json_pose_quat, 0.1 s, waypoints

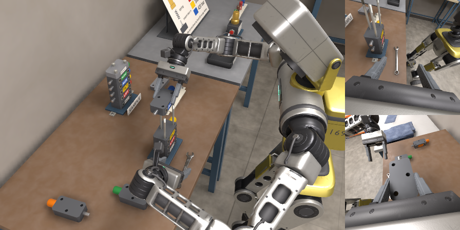R 482 0 1092, 17 77 -62, 98 -21 0, 56. L 402 212 1004, -27 -78 -57, -95 32 0, 79. Base. Camera 289 853 1856, 14 -71 -69, -98 -19 0
{"right": {"position": [0.482, 0.000, 1.092], "rotation": [0.273, -0.700, -0.564, -0.342], "gripper": 0.056}, "left": {"position": [0.402, 0.212, 1.004], "rotation": [0.378, 0.516, -0.720, 0.270], "gripper": 0.079}, "base": [0.000, 0.000, 0.000]}

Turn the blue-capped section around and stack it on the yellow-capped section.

{"right": {"position": [0.472, 0.015, 1.094], "rotation": [0.271, -0.703, -0.563, -0.340], "gripper": 0.042}, "left": {"position": [0.401, 0.212, 1.004], "rotation": [0.379, 0.517, -0.719, 0.269]}}
